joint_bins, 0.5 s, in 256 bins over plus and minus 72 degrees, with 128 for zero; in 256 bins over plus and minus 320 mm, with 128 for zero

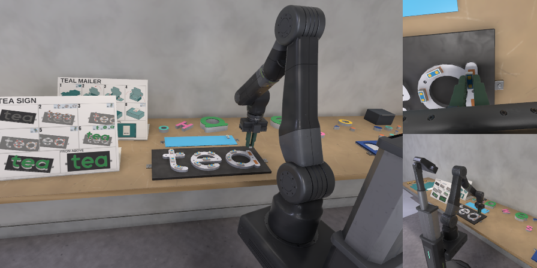R joints 6 29 103 0 48 8, 453 -109 67, 1 0 -100, -26 -97 0, 11. Torso joints 439. Base. Camera -324 547 586, 80 -42 -44, -43 -90 6

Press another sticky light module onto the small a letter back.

128 127 130 128 127 128 0 128 128 128 128
